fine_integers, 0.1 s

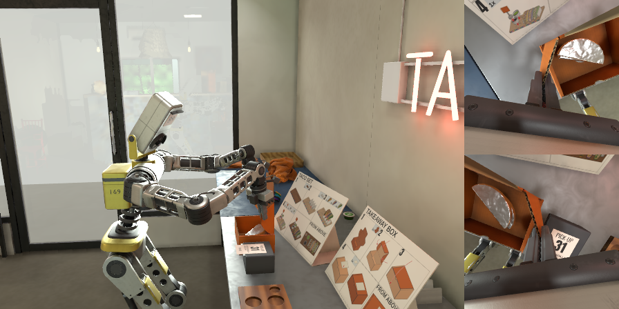R 544 -189 180, 18 13 -98, 60 -80 1, 2. L 537 73 181, 18 -12 -98, -56 -83 -1, 2. Base. Camera 366 -1575 757, 4 97 -22, 100 -4 -2
54379,-18944,18044,-29045,-9696,-3249,207,53699,7261,18138,29298,-9000,3249,207,0,0,0

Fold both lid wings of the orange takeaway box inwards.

53717,-17686,18044,-30217,-6172,-3222,0,53030,5914,18133,30359,-5513,3245,0,-12,-5,2
